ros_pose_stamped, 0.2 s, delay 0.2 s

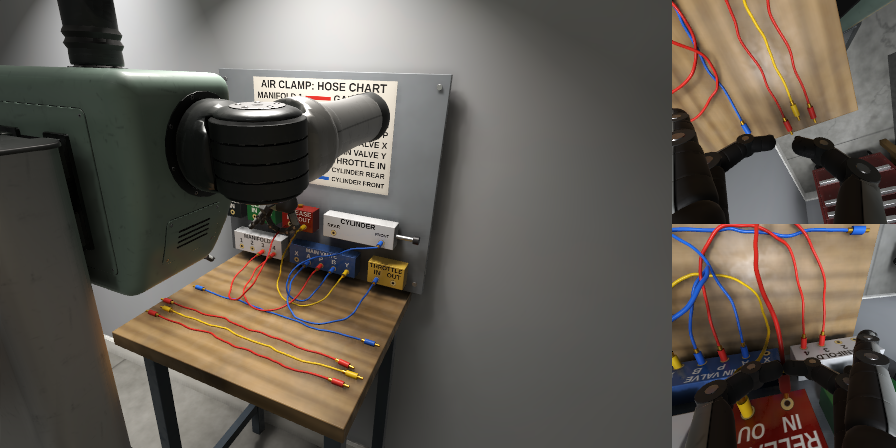R 571 64 166, 9 17 -98, -1 98 17, 0, tips 0 -10 128, 23 87 142, 0 7 131, -23 79 145. L 307 232 126, 3 -1 -100, -88 47 -3, 16, tips 0 18 129, 23 -102 130, 0 -16 131, -23 -100 131. Base. Camera -295 -495 604, 85 37 -37, 41 -91 3
right_pose: {position: {x: 0.5715, y: 0.0643, z: 0.1664}, orientation: {x: -0.002, y: 0.995, z: 0.087, w: 0.047}}
right_gripper: {position: 0.0000}
right_thumb: {thumb_x: 0.0000, thumb_y: -0.0105, thumb_z: 0.1280}
right_index: {index_x: 0.0230, index_y: 0.0866, index_z: 0.1416}
right_middle: {middle_x: 0.0000, middle_y: 0.0066, middle_z: 0.1307}
right_ring: {ring_x: -0.0230, ring_y: 0.0787, ring_z: 0.1448}
left_pose: {position: {x: 0.3072, y: 0.2320, z: 0.1261}, orientation: {x: -0.516, y: 0.857, z: -0.013, w: 0.012}}
left_gripper: {position: 0.0161}
left_thumb: {thumb_x: 0.0000, thumb_y: 0.0176, thumb_z: 0.1289}
left_index: {index_x: 0.0230, index_y: -0.1016, index_z: 0.1301}
left_middle: {middle_x: 0.0000, middle_y: -0.0162, middle_z: 0.1309}
left_ring: {ring_x: -0.0230, ring_y: -0.1002, ring_z: 0.1314}
base: {forward: 0.0000, left: 0.0000, turn_left: 0.000}

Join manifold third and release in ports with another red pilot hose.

right_pose: {position: {x: 0.5848, y: 0.0649, z: 0.1648}, orientation: {x: -0.003, y: 0.995, z: 0.087, w: 0.047}}
right_gripper: {position: 0.0001}
right_thumb: {thumb_x: 0.0000, thumb_y: 0.0087, thumb_z: 0.1133}
right_index: {index_x: 0.0230, index_y: 0.0891, index_z: 0.1397}
right_middle: {middle_x: 0.0000, middle_y: -0.0239, middle_z: 0.1022}
right_ring: {ring_x: -0.0230, ring_y: 0.0784, ring_z: 0.1450}
left_gripper: {position: 0.0159}
left_thumb: {thumb_x: 0.0000, thumb_y: 0.0179, thumb_z: 0.1289}
left_index: {index_x: 0.0230, index_y: -0.1027, index_z: 0.1291}
left_middle: {middle_x: 0.0000, middle_y: -0.0161, middle_z: 0.1310}
left_ring: {ring_x: -0.0230, ring_y: -0.1035, ring_z: 0.1281}
base: {forward: 0.0001, left: 0.0000, turn_left: 0.000}
